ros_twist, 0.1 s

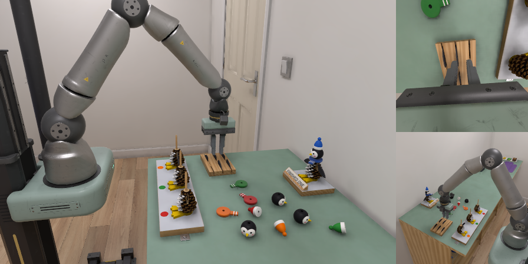R 519 69 83, -1 0 -100, -100 -4 1, 18. Base. Camera 303 -783 485, 16 92 -35, 99 -17 0

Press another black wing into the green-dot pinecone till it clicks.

twist: {linear: {x: 0.037, y: 0.002, z: -0.012}, angular: {x: 0.00, y: 0.00, z: 0.00}}
gripper: {position: 0.018}
cmd_vel: {linear: {x: 0.000, y: 0.000}, angular: {z: 0.00}}
